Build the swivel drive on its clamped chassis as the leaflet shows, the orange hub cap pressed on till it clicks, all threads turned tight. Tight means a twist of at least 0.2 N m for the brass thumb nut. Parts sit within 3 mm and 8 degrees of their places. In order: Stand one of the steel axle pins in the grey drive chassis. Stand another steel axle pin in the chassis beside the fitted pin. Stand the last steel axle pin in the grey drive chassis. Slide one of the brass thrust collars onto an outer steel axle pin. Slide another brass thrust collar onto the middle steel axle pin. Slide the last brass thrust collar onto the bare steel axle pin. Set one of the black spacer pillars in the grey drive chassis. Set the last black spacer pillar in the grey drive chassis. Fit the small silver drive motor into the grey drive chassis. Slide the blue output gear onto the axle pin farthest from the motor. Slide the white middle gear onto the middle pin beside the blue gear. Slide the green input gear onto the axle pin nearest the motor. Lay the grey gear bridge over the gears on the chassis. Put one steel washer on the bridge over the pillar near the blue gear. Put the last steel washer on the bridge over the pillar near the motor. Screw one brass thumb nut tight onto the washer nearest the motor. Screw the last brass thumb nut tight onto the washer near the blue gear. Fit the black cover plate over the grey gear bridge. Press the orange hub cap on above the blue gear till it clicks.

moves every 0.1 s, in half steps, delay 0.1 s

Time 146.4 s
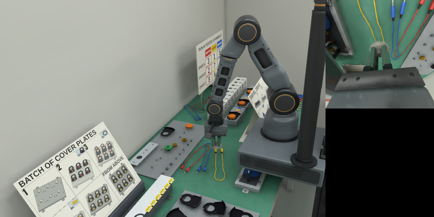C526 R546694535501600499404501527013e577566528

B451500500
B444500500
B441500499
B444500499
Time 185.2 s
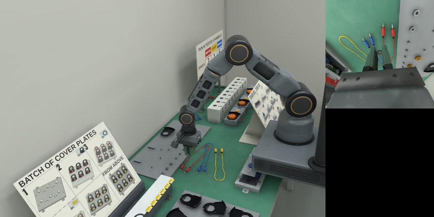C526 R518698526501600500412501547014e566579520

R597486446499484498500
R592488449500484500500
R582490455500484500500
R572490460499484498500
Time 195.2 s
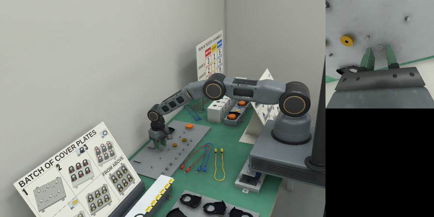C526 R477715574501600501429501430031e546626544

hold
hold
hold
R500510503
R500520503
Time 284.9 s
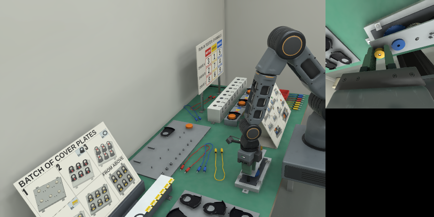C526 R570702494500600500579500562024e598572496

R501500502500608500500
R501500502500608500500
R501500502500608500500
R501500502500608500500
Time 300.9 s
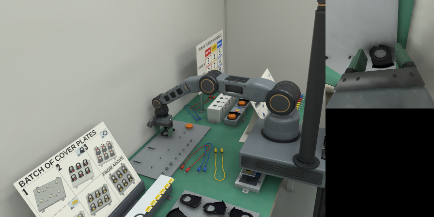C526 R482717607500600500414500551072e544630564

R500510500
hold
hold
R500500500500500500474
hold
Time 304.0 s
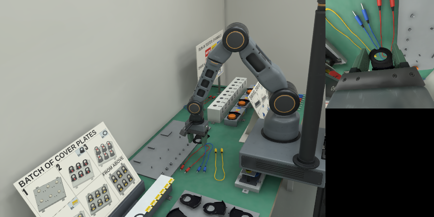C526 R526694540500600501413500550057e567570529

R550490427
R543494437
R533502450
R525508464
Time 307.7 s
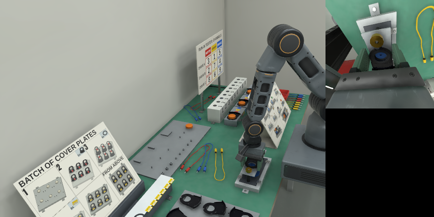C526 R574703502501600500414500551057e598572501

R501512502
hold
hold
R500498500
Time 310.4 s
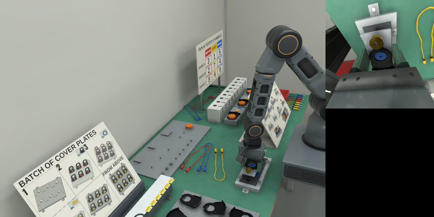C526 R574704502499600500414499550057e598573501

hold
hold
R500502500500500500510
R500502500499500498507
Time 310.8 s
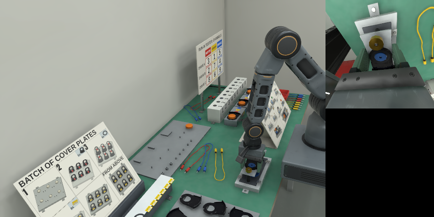C526 R574705502500600500414500550057e597573501

hold
R500502500500500500500
hold
hold
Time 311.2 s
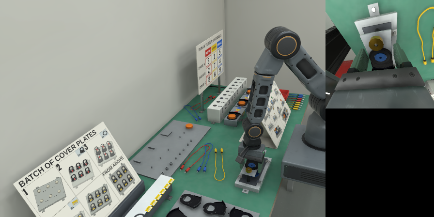C526 R574705502500600500414500550064e597573501

hold
hold
R501486502
R499470506500498500493
R493458521500492500500
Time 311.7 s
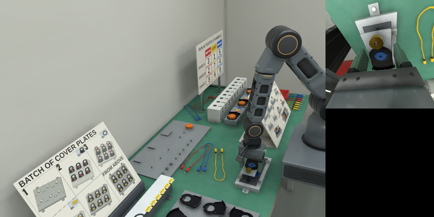C526 R574702502500600500413500550064e600571501

R487456538500486500500
R476472567500482500500
R469494587500478500500
R466508597502478499500
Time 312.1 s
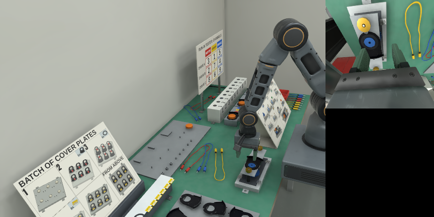C526 R570696515500600500408500538057e604569508

R466512600502480499500
R466512600500482500500
R464512601500482500500
R464512601502482499500
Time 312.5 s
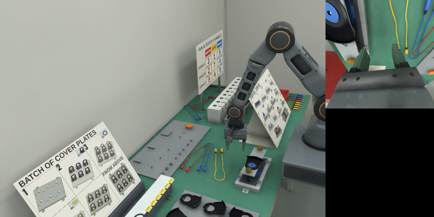C526 R563698536500600499403501525057e600574519

R465512598503482500500
R465514598501484502500
R466512600500484500500
R466512600502484499500
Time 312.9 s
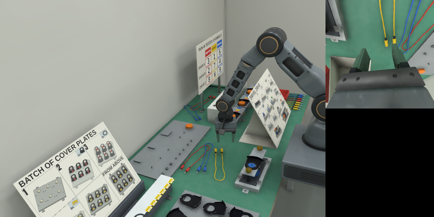C526 R556701557501600499401501513057e596582530

R465512598503484500500
R465512598501484502500
R465512598500484500500
R465512598500482500500
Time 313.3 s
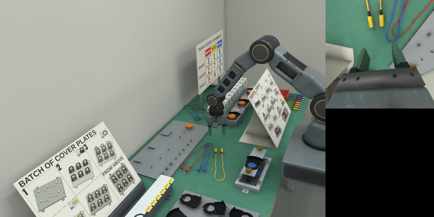C526 R549703578501600500400501501057e594592541

R463512597501482502500
R467510594501482502500
R469510590500480500500
R471510580502480499500
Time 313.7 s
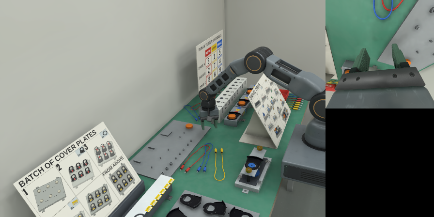C526 R542705598501600499401501487057e592607550

R474512571503482500500
R481520550501486502500
R487528533501488502500
R493530518
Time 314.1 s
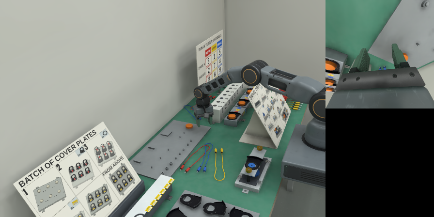C526 R539709610501600500403501476057e590622555

R496524508
R498514501
hold
hold
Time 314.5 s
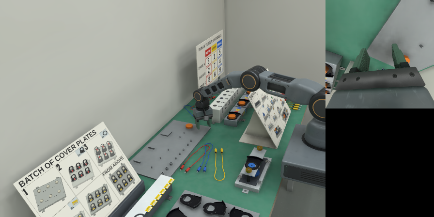C526 R538713611501600500403501475057e590626555

hold
B501500500
B510500500
B525500500
B539500500
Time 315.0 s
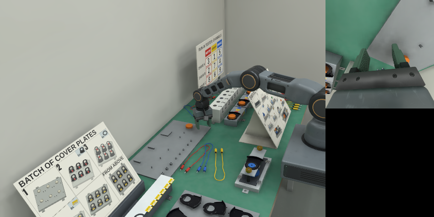C526 R536712612500600501403500475057e586625558

B546500500
B544500500
B534500500
B517500500
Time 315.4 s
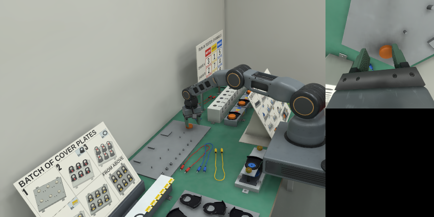C526 R520713622501600500403501475057e571626567

hold
hold
hold
hold
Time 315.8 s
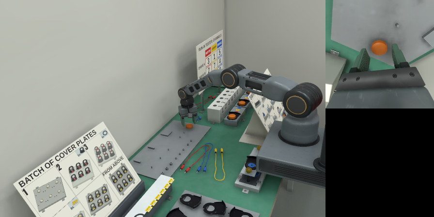C526 R518713623501600501403501475057e570625567

hold
hold
hold
hold
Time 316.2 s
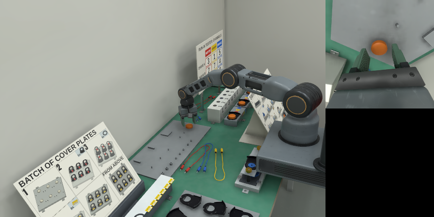C526 R518713623501600501403501475057e570625567

hold
R502510499
R503520498
R503522500
R501518502
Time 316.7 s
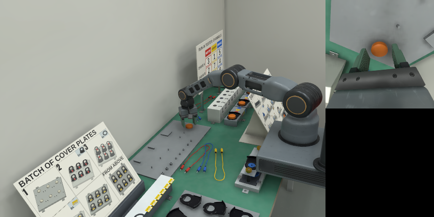C526 R519715623501600500403501475057e570627568

R500510500
hold
hold
R500500500500500500473
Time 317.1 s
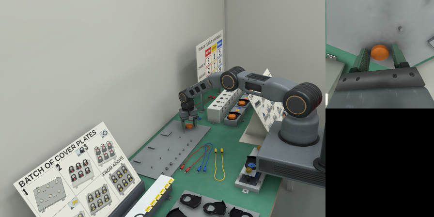C526 R519717623501600501403501475057e570628568

hold
hold
hold
hold
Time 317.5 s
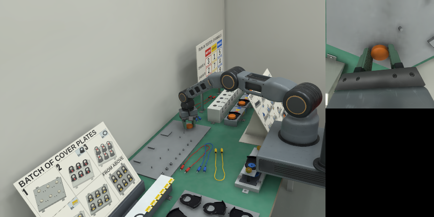C526 R519717623501600501403501475040e570628568

hold
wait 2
R500486500
R502470499
R502448496
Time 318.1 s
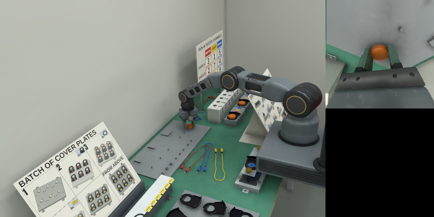C526 R519715623501600501403501475040e570626568

R503434488500502500500
R512430463500504500500
R523438434499506498500
R531458413499508498500
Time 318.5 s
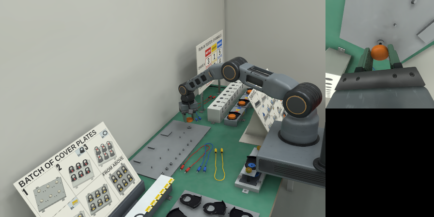C526 R521702617500600501403500477040e572608563

R536480403500508500500
R538490399500508500500
R539490397499506498500
R537490398499506498500
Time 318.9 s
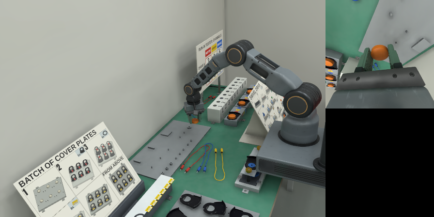C526 R528698597500600501402500483040e575590553

R537490398499506498500
R537490401499506498500
R537490401500506500500
R536490399500506500500
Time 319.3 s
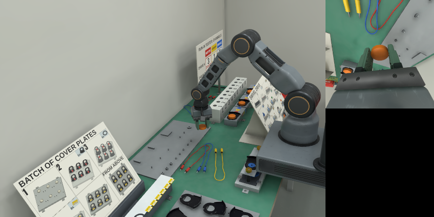C526 R535696575501600501401501487040e579579542

R537490398497506500500
R537490398497506500500
R537490401500506500500
R537490401500506500500
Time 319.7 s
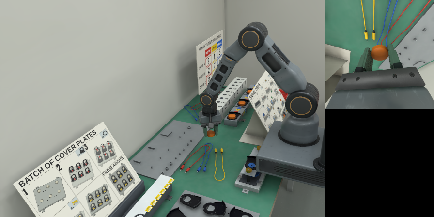C526 R543693554501600501400501491040e584571531

R536490399499506498500
R534492403497506500500
R532492407497506500500
R529492417499506498500
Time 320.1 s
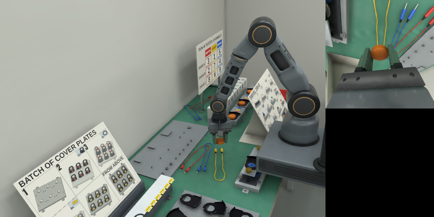C526 R550691533501600501400501496040e589566520

R525494428500506500500
R520502444498506501500
R515510458
R507516477499502498500
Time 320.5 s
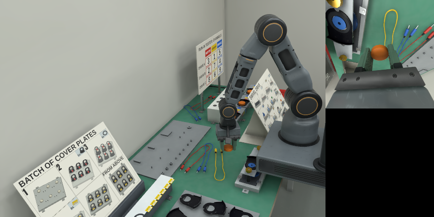C526 R555691518500600501400500500040e591565514

R501518489
R499514498500502500500
hold
hold
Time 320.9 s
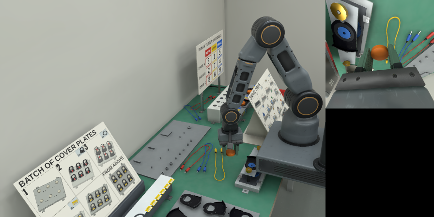C526 R555694516501600501400501501040e588566514

hold
B496500500
B483500500
R502498499 B467500501
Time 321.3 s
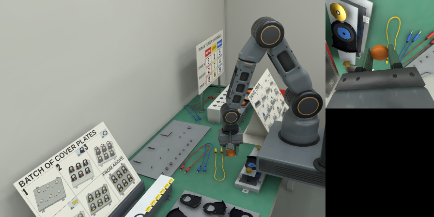C526 R557694515501600500400501501040e590566512

B456500501
B453500501
B460500500
B474500500
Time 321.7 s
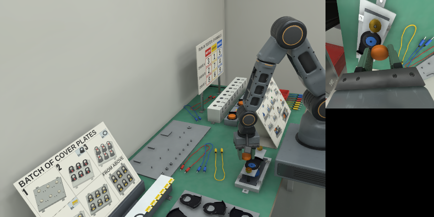C526 R574694505501600501400501501040e606566503

hold
hold
hold
hold
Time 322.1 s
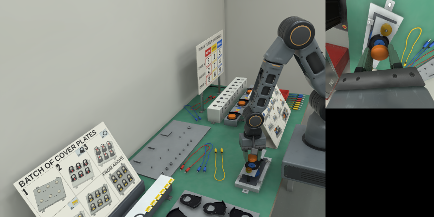C526 R575694504501600501400501501040e608566501

hold
hold
hold
hold
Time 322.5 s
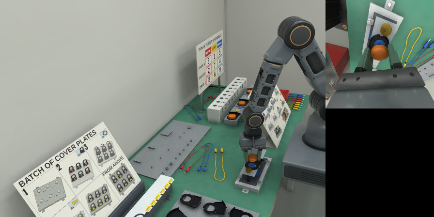C526 R575694504501600501400501501040e608566501

hold
R500514500
R503528500
R503532500
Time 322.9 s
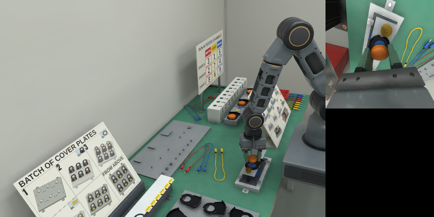C526 R576697504501600501400501501040e605568502

R500526500
R500520500
R500516500
R500510500
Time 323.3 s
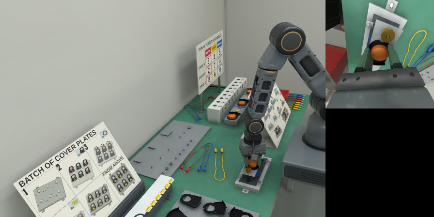C526 R576702504501600501400501501040e600571502

R500508500
R500510500
R500514500
R500516500
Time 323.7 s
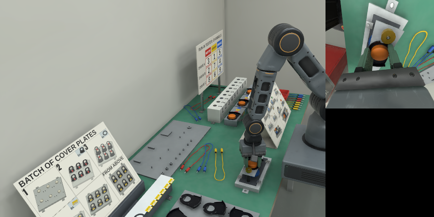C526 R576702504501600501400501501040e600571502

R500518500
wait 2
R500510500
R500502500
R500496500
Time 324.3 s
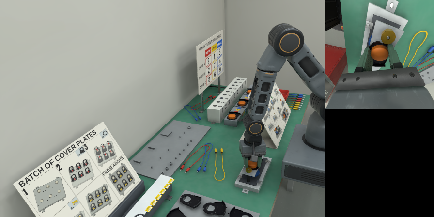C526 R576702504501600501400501501040e600571502

R500492500
R501490502
R500492500
R500494500
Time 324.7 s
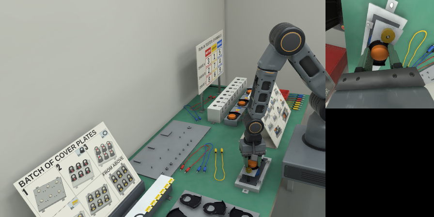C526 R576701504501600500400501501040e601570502

hold
hold
R500500500
R500506500
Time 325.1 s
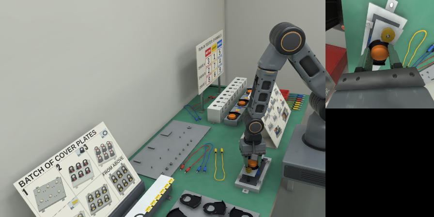C526 R576701504501600501400501501040e601570502

R502510499
R500510500
hold
hold
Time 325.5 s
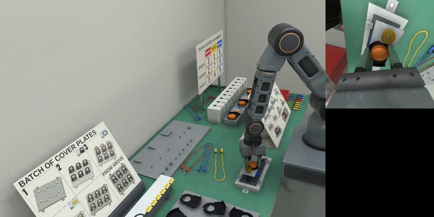C526 R576702504501600501400501501040e600571502

R500504500500500500510
R500504500500500500509
hold
hold
